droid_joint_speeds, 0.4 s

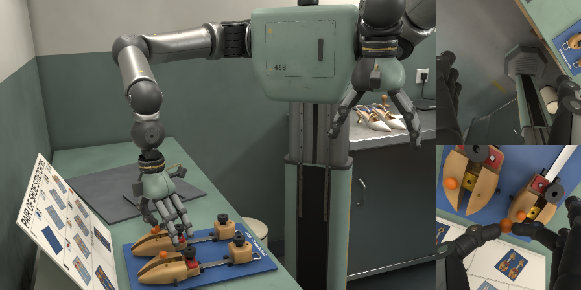R joints 89 32 -106 82 -72 3 64, 584 -201 958, 0 4 -100, 23 97 4, 11, tips 0 -18 129, 23 78 145, 0 11 131, -23 78 145. L joints 139 40 -130 111 -73 31 -118, 498 256 1206, 0 0 -100, 0 -100 0, 126, tips 0 76 145, 23 -74 147, 0 -74 147, -23 -74 147. Torso joints 849. Base. Camera 1325 354 1429, -85 -45 -29, -45 89 -4

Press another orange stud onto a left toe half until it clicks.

[-0.14, -0.55, -0.08, -0.78, 0.09, 0.14, -0.29, 1.00, 0.000, 0.000, 0.000, 0.000, 0.000, 0.000, 0.000, 0.000, 0.000, 0.000, 0.000, 0.000, 0.00, 0.00, 0.00, 0.01, 0.00, 0.00, 0.01, 0.00, 0.000, 0.000, 0.000, 0.000, 0.000, 0.000, 0.000, 0.000, 0.000, 0.000, 0.000, 0.000, 0.001, 0.000, 0.000, 0.000]
